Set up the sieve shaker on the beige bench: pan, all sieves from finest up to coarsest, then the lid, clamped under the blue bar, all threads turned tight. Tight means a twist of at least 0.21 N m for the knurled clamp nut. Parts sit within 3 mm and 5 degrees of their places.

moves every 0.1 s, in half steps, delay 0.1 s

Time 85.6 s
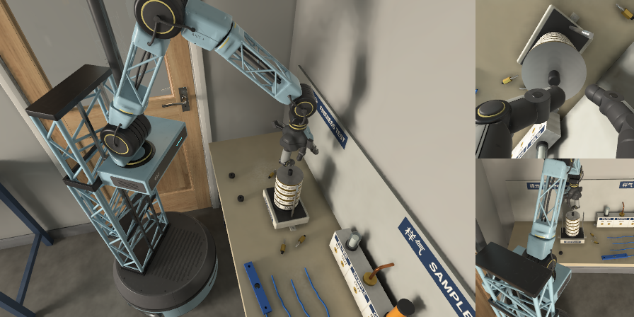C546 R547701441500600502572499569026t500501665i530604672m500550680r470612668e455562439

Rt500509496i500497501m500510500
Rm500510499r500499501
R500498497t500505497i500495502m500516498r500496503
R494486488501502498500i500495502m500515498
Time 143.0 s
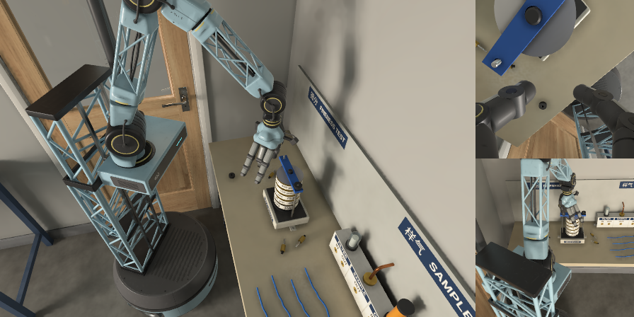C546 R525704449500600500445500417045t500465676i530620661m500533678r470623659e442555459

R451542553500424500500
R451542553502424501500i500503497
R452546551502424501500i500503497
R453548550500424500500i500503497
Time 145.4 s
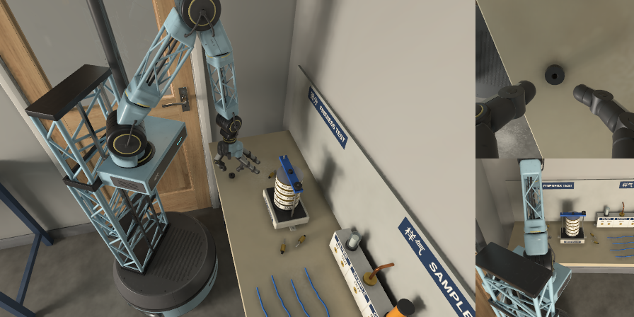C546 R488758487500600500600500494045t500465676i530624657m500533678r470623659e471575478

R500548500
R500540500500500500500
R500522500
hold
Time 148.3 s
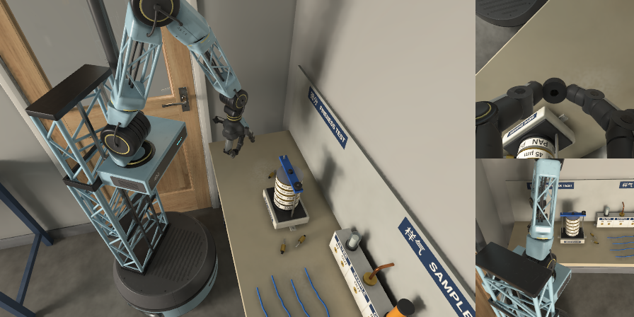C546 R495725485500600500548500588024t500475675i530600675m500522677r470602673e447558448

R526440490500434500500r500499500
R530440485500432500500r500499500
R534442483500430500500r500498500
R538444481502428501500
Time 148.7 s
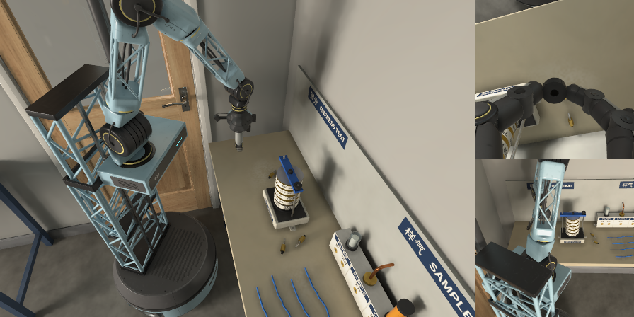C546 R501710482500600500495500600024t500475675i530600675m500522677r470598675e437555439

R542446479500426500500r500496501
R547446476500426500500
R554448474500422500500
R564454471500420500500
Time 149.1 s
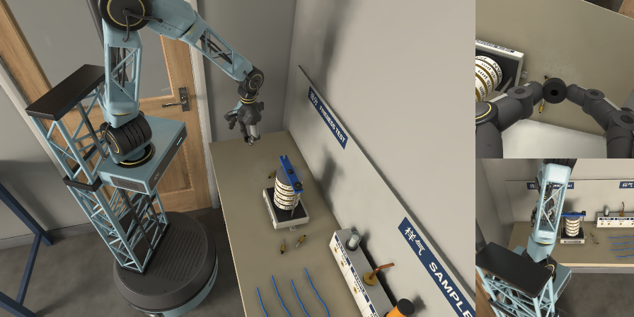C546 R509700478500600500450500586024t500475675i530600675m500522677r470594676e435555434

R570460466500418500500
R577468464500418500500
R585480460500418500500
R589494458500420500500
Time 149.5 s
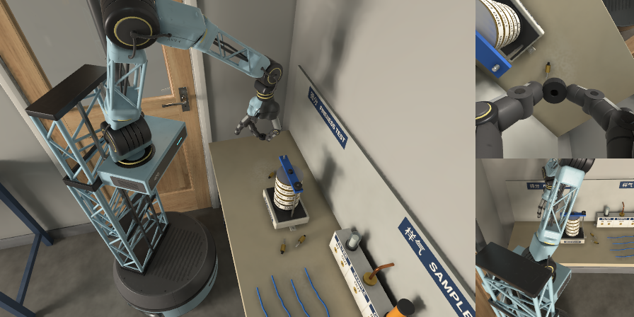C546 R526691470500600501407499536024t500475675i530600675m500522677r470594676e444562416

R590514457500426500500
R578534462498434499500
R553548475500452497500
R526548490500470497500
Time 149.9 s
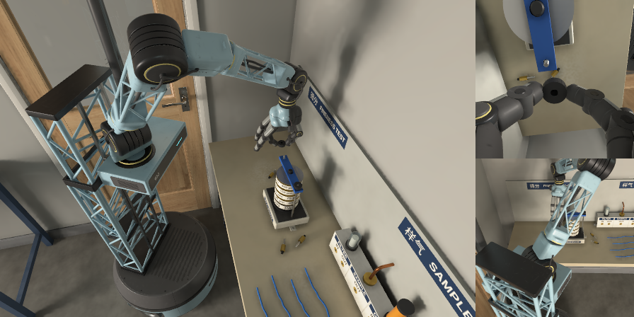C546 R542695463499600500400499493024t500475675i530600675m500522677r470594676e455573404

R507530498500486497500
hold
hold
hold
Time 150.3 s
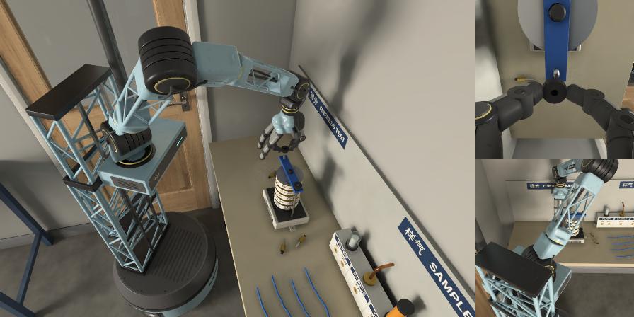C546 R543701462500600500401500483024t500475675i530600675m500522677r470594676e461579401

R500500500
hold
R500504497
R499508494
R499510492
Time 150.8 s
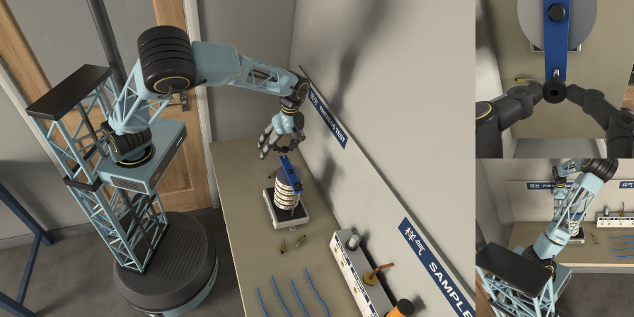C546 R543701462500600500401500483024t500475675i530600675m500522677r470594676e460578401

R498510493
R498510493
R499510494
R500510497
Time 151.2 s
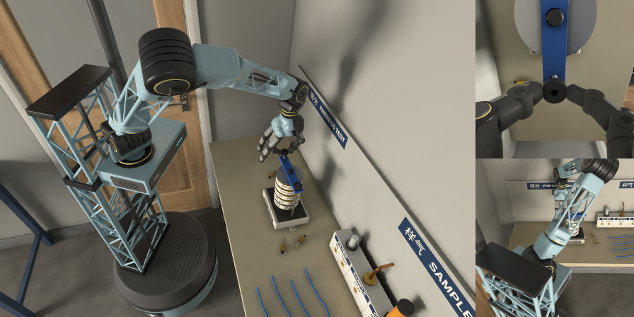C546 R543703460500600500401500484024t500475675i530600675m500522677r470594676e461579400

R500510500e508510493
R500510500
R498512499
R498512499
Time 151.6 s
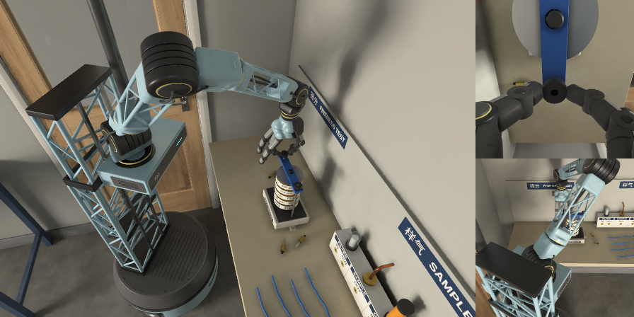C546 R543706460500600500401500484024t500475675i530600675m500522677r470594676e462581399

R499512502
R500510500
hold
R500500500
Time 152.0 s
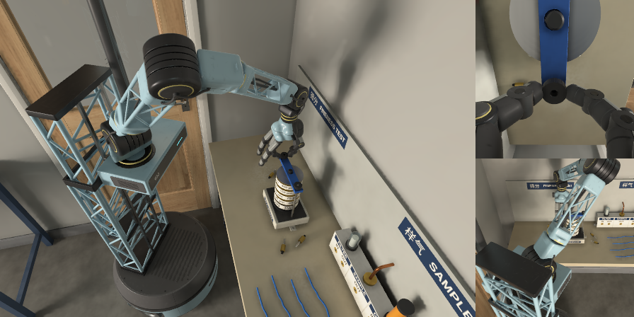C546 R543707460500600500401500484023t500475675i530600675m500522677r470594676e463581399

hold
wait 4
R499500502500522500500t500512496m500484495
R499500502500548500500t500513496m500482494
R499500502499572502500t500514495m500481493
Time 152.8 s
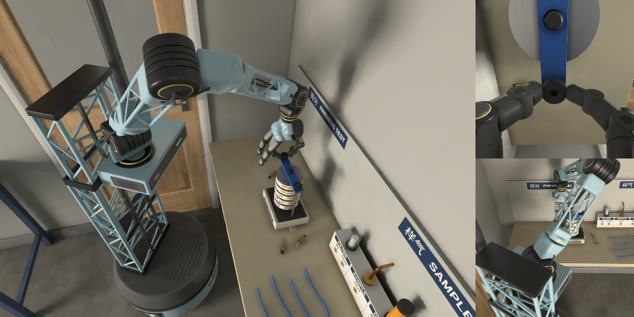C546 R543707460500600500401500489023t500475675i530600675m500522677r470594676e462581400

R499500502499590502500
R499502502500600500500
R499500502498600499500
R499500502498600499500
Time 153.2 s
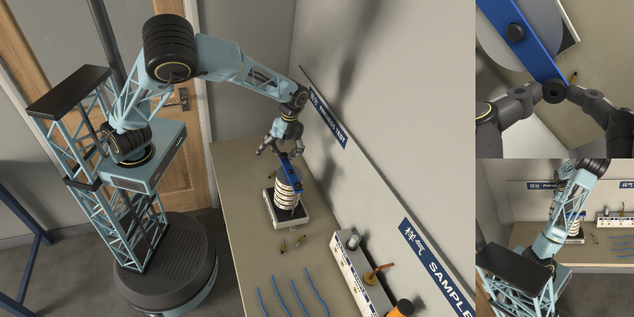C546 R543707460500600500417500556023t500475675i530600675m500521677r470594676e461573412

R499500502500600500500
R497500500500600500500
R499500502499600502500
R499500502499600502500
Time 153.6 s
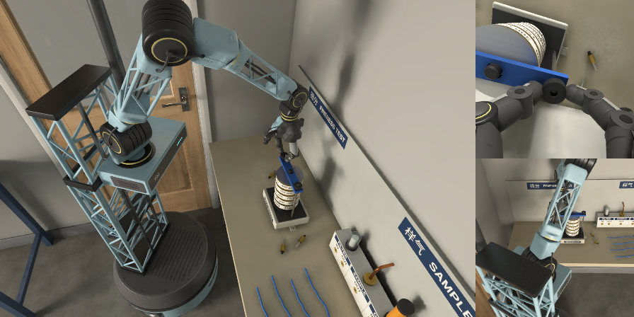C546 R544707460500600500466500594023t500475675i530600675m500521677r470594676e459569420

R499500502500600500500e497488539
R499500502498600499500
R499500502498600499500
R498500503500598500500
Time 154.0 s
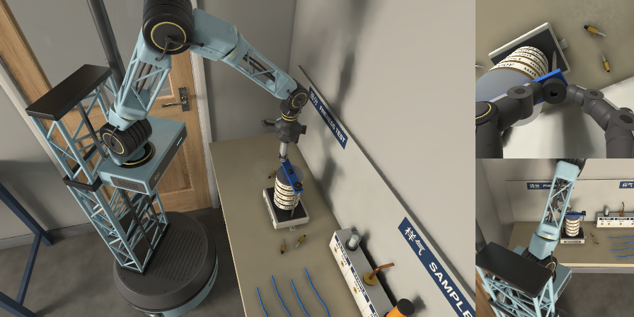C546 R544707460500600500538500593023t500475675i530600675m500521677r470594676e459566429

R499500502500598500500
R499500502500596500500
R499500502500596500500
R499500502500596500500
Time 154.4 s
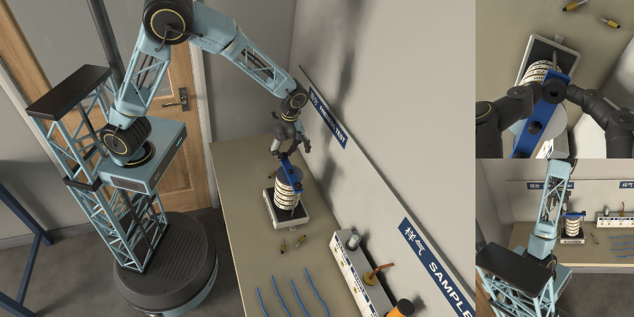C546 R544707460500600500589500545023t500475675i530600675m500521677r470594676e458564437

R499500502499596502500
R499500502499596502500
R499500502498596499500
R499500502498596499500e497496526
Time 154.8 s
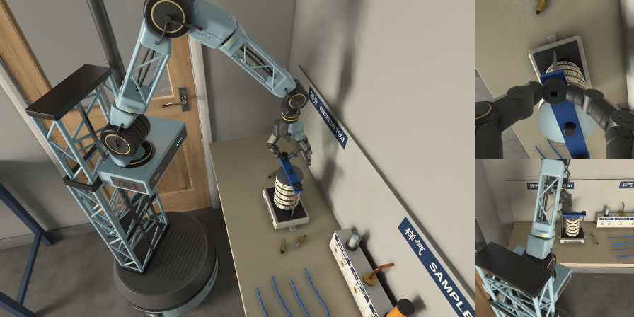C546 R544707460499600500597501477023t500475675i530600675m500521677r470594676e458563444

R499500502500596500500
R499500502500596500500
R499500502500596500500
R499500502500596500500
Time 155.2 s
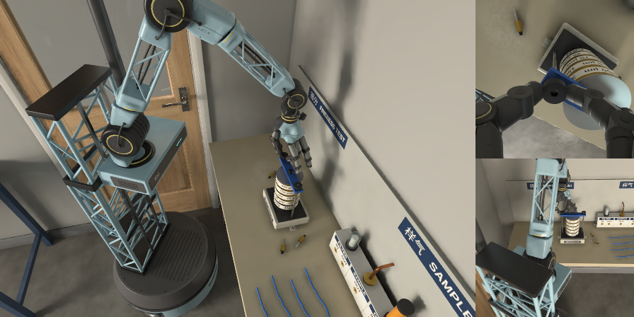C546 R543707460500600500560500420023t500476675i530600675m500522677r470594676e457562450

R498500499500596500500
R498500499497596500500
R498500499497596500500
R498500499500596500500
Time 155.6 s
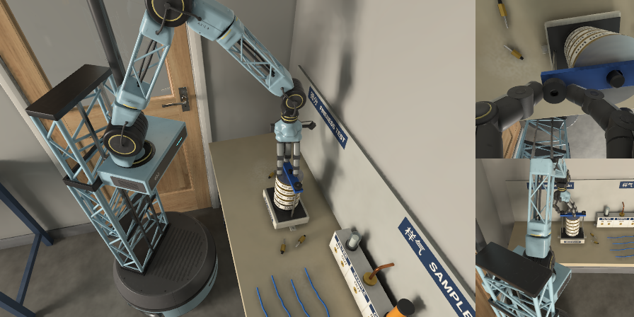C546 R543708460500600500494500400023t500476675i530600675m500522677r470594676e457562457

R497500500500596500500
R497500500498596499500
R497500500498596499500
R497500500500596500500
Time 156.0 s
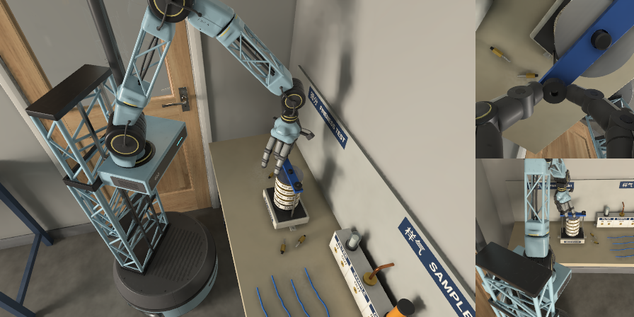C546 R543708460500600500431500428023t500476675i530600675m500522677r470594676e456562463

R498500499499596502500e501504524
R497500500499574502500
R496500499500536500500
R497500498500510500500
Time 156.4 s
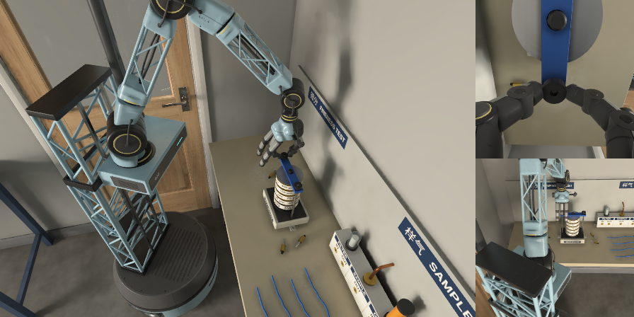C546 R543708460500600500401500487023t500475675i530600675m500521677r470594676e456563469

hold
hold
R500500500
hold
hold
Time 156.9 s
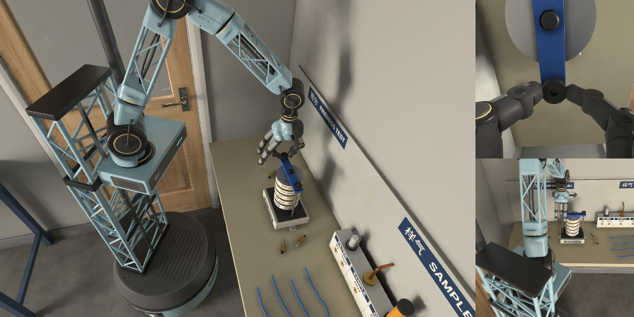C546 R543708460500600500401500489023t500475675i530600675m500521677r470594676e456563469

hold
R498500499t500508497m500489496
R496500499500498500500t500501500m500498500
R496498499500496500500t500499500m500501500
R498498499500490500500
R498500499500472500500t500500499m500501500
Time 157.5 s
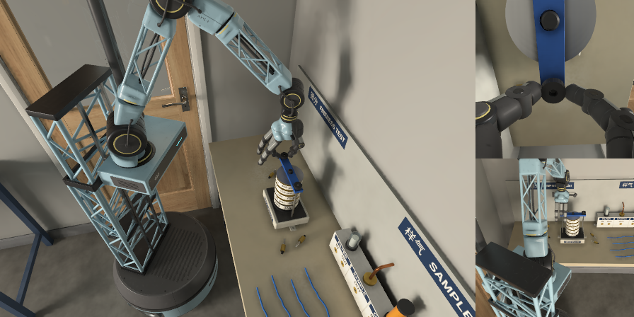C546 R543707460500600500401500487026t500473676i530600675m500522677r470594676e456563469

R500500500500452500500m500502500
R498500499500430500500t500497500i500503498m500505500r500504498
R500500500502414501500t500496500
R501500498502406501500t500496500
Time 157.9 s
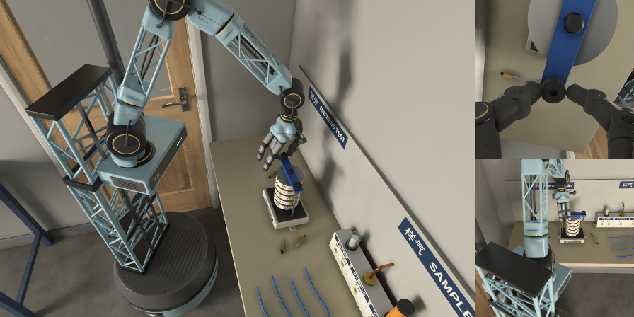C546 R543708460500600500414500449030t500471675i530601674m500525677r470596675e456563466

R501498498500404500500
R501498498500402500500t500499500i500511493m500502500r500514493
R500500500502402501500i500516489r500518490
R501500498502404501500i500516489m500502501r500516490
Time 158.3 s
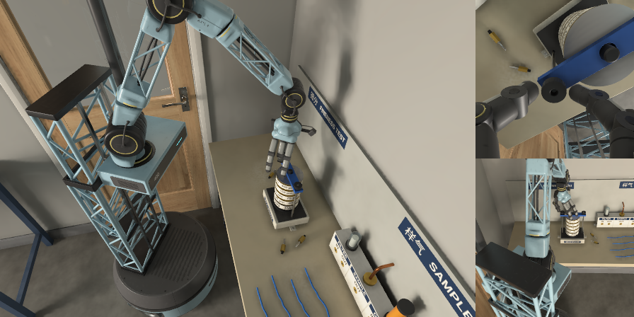C546 R543707460500600499468499405036t500468675i530607670m500528677r470604671e456562460

R501500498503404500500i500513490r500514490
R500498500503404500500r500511492
R500500500500404500500i500505496
R502500501500404500500i500503497r500504497
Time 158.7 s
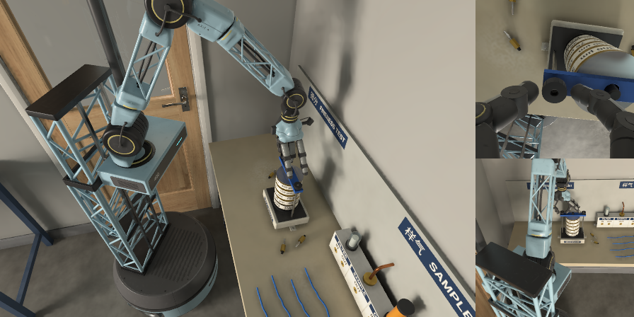C546 R543707460500600500536500407038t500468675i530622659m500530678r470622659e457562454

R500500500502404501500
R500498500502406501500e501502463
R500500500502406501500
R500500500502404501500i500503497r500501499
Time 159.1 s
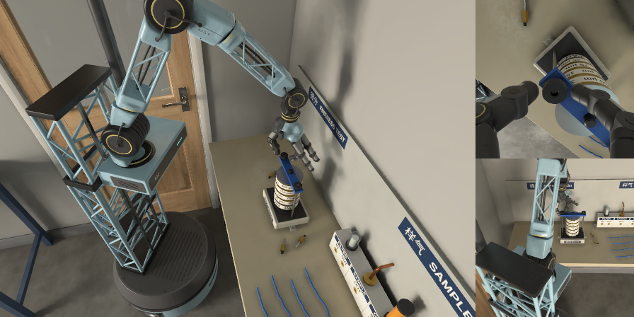C546 R543707460499600500592500460038t500468675i530620661m500530678r470624658e457563446

R499500502502404501500i500503497
R499500502501404498500i500503497
R500500500501404498500i500503497
R500498500502404501500i500506494
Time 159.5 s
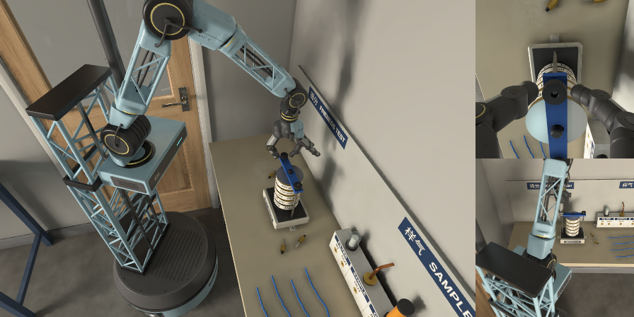C546 R543707460500600500596500529038t500468675i530618663m500530678r470623658e457564439

R500498500502404501500
R499500502502404501500
R499500502500404500500
R500500500500404500500e503512457
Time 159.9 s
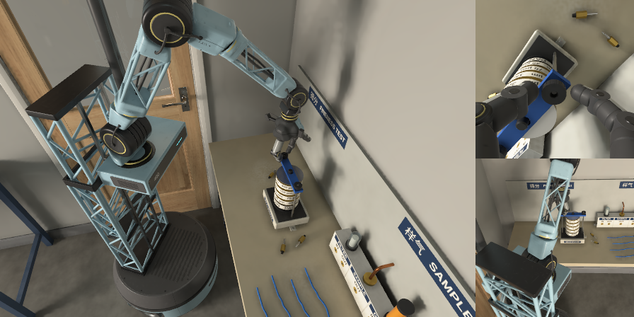C546 R543707460499600500561500579038t500468675i530619662m500530678r470623658e458565434

R500500500500404500500r500502498
R498500499502404501500
R499500502502402501500
R500500500502400501500
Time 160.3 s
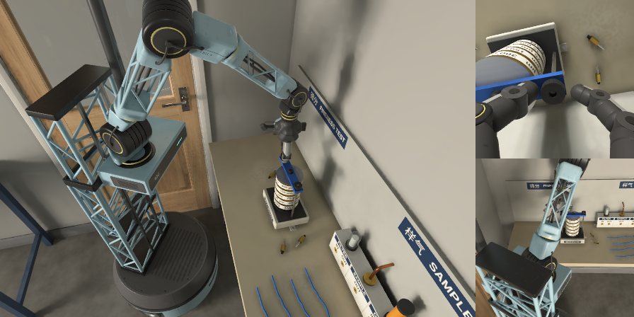C546 R543707460500600500495500600038t500468675i530619662m500530678r470623659e459567425

R498500499500400500500
R498500499501400498500
R497500500502400501500
R498500499502400501500
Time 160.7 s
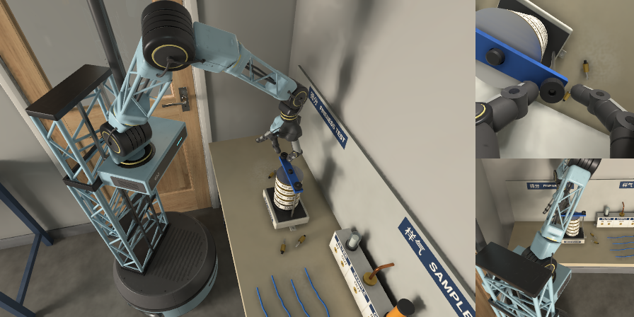C546 R543707460500600500423500564038t500468675i530619662m500530678r470623659e460572413

R501500498502400501500e509532441
R500500500500402500500
R500500500500432500500
R500500500500472500500
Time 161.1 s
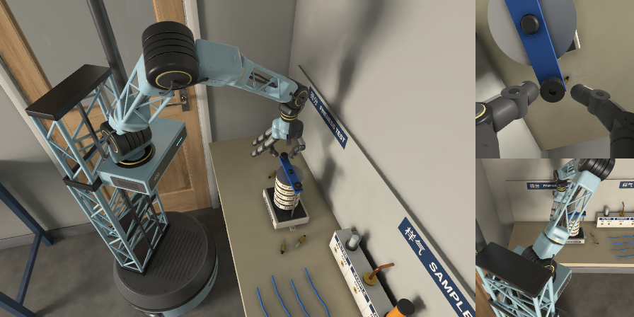C546 R543707460500600500400500508038t500468675i530619662m500530678r470623659e462577404

hold
hold
Rm500499500r500502498
Rt500503500m500495500
Rt500507500m500492500
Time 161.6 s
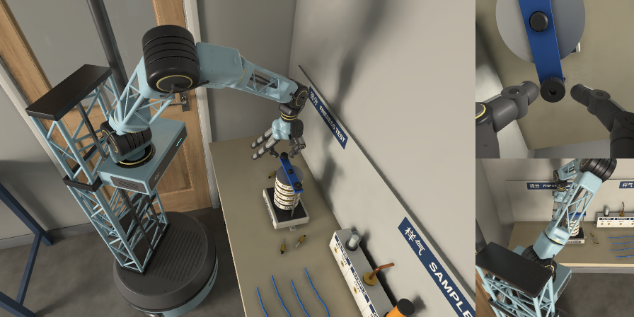C546 R543707460499600500400499502038t500468675i530619662m500530678r470623659e462579403

Rt500510500m500495500
Rt500504501m500495500
Rt500500499m500498500
Rt500504498i500504497m500491497r500501499
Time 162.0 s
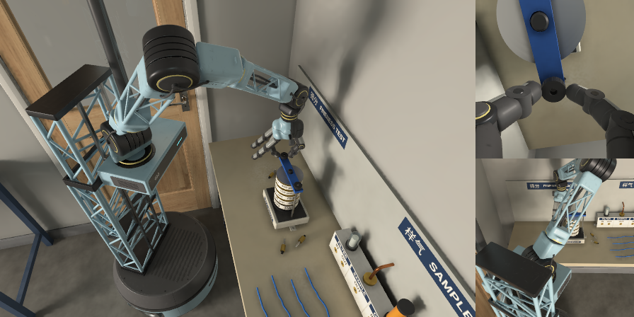C546 R543707460500600500400500503027t500473676i530619662m500524678r470622659e462579403

Rt500510496i500501500m500484494r500497502
Rt500515495i500496503m500480492r500493505
R500500500500518500500i500491507r500492506
R500500500500540500500t500515495i500491507m500481492r500495504
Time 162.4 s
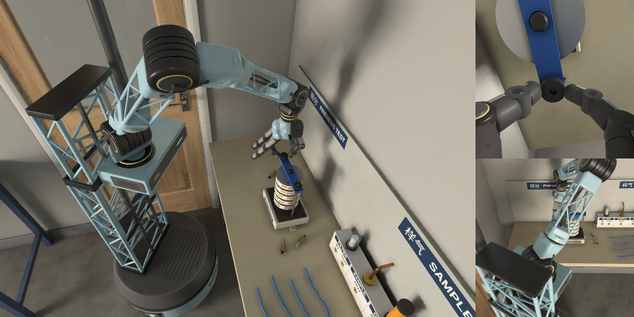C546 R543707460499600499400500503024t500473675i530619662m500521677r470616664e462579403

R499500502500568500500i500495503r500498501
R500500500500588500500i500498501
R500500500500600500500i500499501m500481493r500499500
R500500500498602499500i500495503r500495503
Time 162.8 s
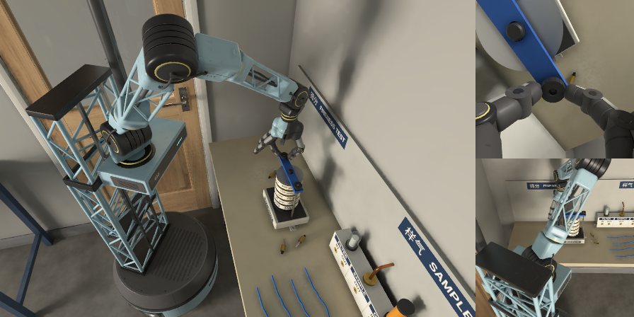C546 R543707460499600500411499545024t500473675i530609670m500520677r470609670e461574409

R498498499498602499500r500493504
R498500499500602500500i500497502r500493504
R498500499500602500500i500497502e495484542
R498498499499600502500r500496502
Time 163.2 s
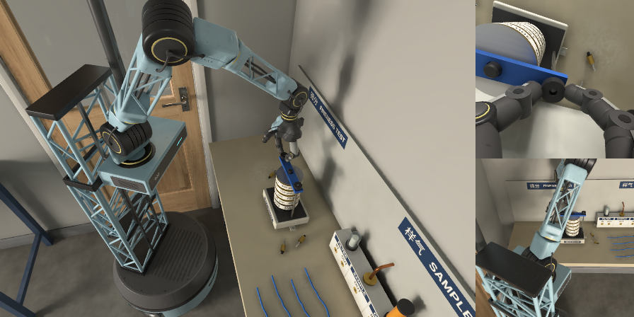C546 R543707460500600500465500594024t500474675i530605672m500521677r470603673e459569420

R498500499499598502500i500499500r500496502
R497500500498598499500
R497498500498598499500
R497500500500598500500i500497501m500480492r500498501
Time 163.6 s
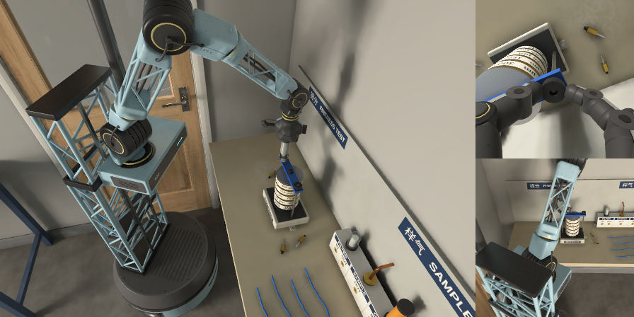C546 R544707460500600500535500594024t500474675i530603673m500521677r470599675e458566429

R499500502499598502500i500495502
R497498500499598502500
R499500502500596500500t500513496i500495502r500498500
R499500502498596499500i500495502
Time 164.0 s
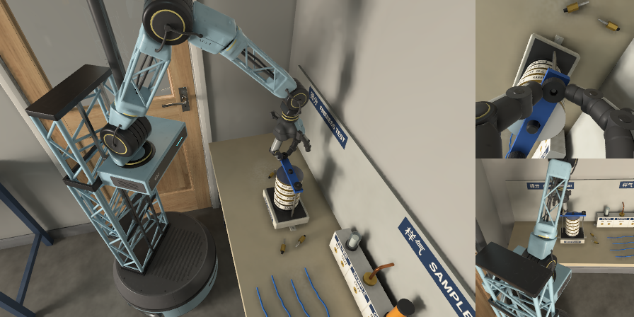C546 R544707460500600500592500540024t500474675i530599674m500521678r470597676e457564439

R499498502497598500500
R499500502499598502500i500498501r500499500
R499500502500598500500
R499498502500598500500e499496524
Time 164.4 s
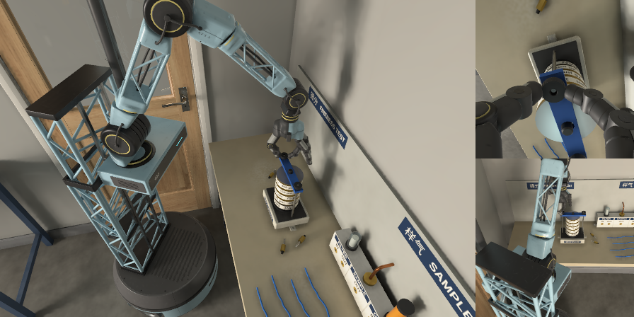C546 R544707459500600500596500471024t500474675i530595676m500521677r470595676e457563446

R499500502500596500500
R499500502500596500500
R499498502498598499500
R499500502498598499500
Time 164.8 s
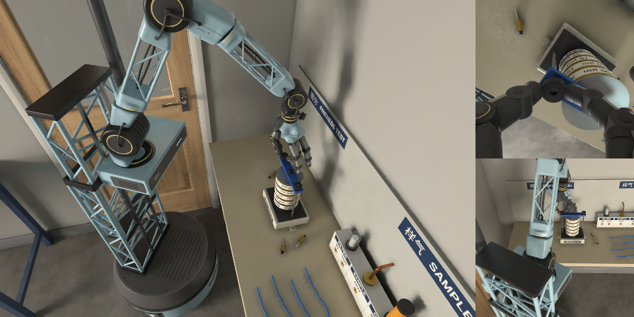C546 R543707459500600500554500416024t500474675i530595676m500521677r470594676e457562452

R499500502500596500500
R499498502500596500500
R500500500500596500500
R500500500500594500500
